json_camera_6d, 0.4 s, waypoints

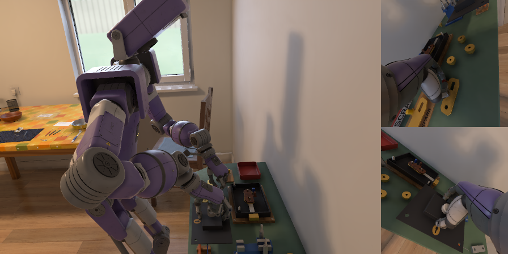R 68 281 876, 6 92 38, 100 -5 -4, 55, tips 15 12 124, 24 82 125, 6 82 125, -11 43 56. L 114 257 1155, 9 92 38, -64 -24 73, 1, tips 18 -34 107, 19 -55 109, 6 -45 63, -10 -43 56. Base. Camera 686, -6 -92 -38
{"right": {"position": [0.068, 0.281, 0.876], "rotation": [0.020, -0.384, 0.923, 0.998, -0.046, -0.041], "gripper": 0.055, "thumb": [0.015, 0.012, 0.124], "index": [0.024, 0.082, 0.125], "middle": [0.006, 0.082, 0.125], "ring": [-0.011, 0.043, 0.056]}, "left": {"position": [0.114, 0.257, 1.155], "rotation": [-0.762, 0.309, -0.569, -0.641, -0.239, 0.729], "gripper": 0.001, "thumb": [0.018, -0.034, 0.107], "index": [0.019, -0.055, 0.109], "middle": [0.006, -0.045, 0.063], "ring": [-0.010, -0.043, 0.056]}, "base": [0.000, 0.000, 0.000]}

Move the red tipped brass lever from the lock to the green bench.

{"right": {"position": [0.068, 0.279, 0.876], "rotation": [0.020, -0.383, 0.923, 0.998, -0.045, -0.041], "gripper": 0.040, "thumb": [0.019, 0.054, 0.112], "index": [0.023, 0.062, 0.122], "middle": [0.006, 0.060, 0.119], "ring": [-0.011, 0.043, 0.056]}, "left": {"position": [0.114, 0.257, 1.155], "rotation": [-0.762, 0.309, -0.569, -0.642, -0.240, 0.728], "gripper": 0.010, "thumb": [0.018, -0.027, 0.108], "index": [0.018, -0.063, 0.108], "middle": [0.006, -0.045, 0.065], "ring": [-0.010, -0.042, 0.058]}, "base": [0.000, 0.000, 0.000]}
